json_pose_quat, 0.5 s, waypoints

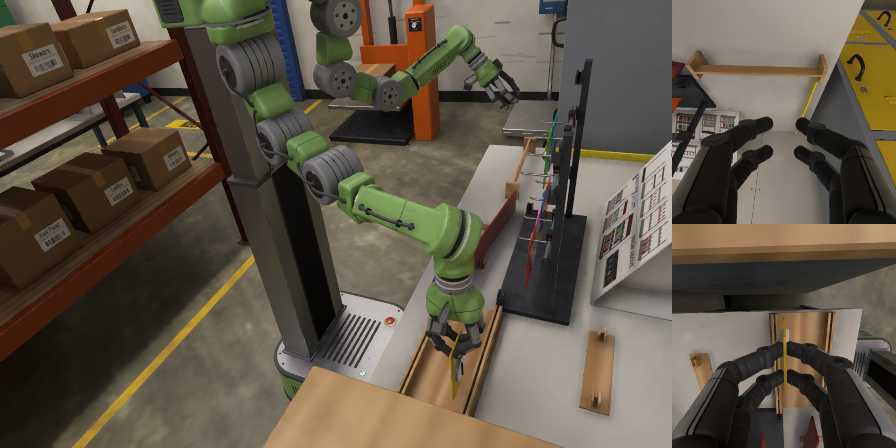R 581 -435 165, 0 0 -100, -100 0 0, 0, tips 18 -5 145, 18 7 145, -18 7 146, -18 -5 146. L 483 530 229, 64 0 -77, 0 100 0, 24, tips 19 20 147, 18 -20 147, -18 -20 147, -18 20 147. Base. Camera 761 -995 863, -47 68 -56, 87 46 -17
{"right": {"position": [0.581, -0.435, 0.165], "rotation": [0.002, -0.708, 0.706, -0.001], "gripper": 0.000, "thumb": [0.018, -0.005, 0.145], "index": [0.018, 0.007, 0.145], "middle": [-0.018, 0.007, 0.146], "ring": [-0.018, -0.005, 0.146]}, "left": {"position": [0.483, 0.530, 0.229], "rotation": [0.342, -0.002, 0.940, 0.002], "gripper": 0.024, "thumb": [0.019, 0.020, 0.147], "index": [0.018, -0.020, 0.147], "middle": [-0.018, -0.020, 0.147], "ring": [-0.018, 0.020, 0.147]}, "base": [0.000, 0.000, 0.000]}

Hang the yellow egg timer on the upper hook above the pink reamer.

{"right": {"position": [0.550, -0.270, 0.243], "rotation": [0.018, -0.707, 0.707, -0.017], "thumb": [0.018, 0.021, 0.128], "index": [0.018, -0.031, 0.117], "middle": [-0.018, -0.033, 0.116], "ring": [-0.018, 0.035, 0.116]}, "left": {"position": [0.483, 0.531, 0.229], "ring": [-0.018, 0.021, 0.146]}}
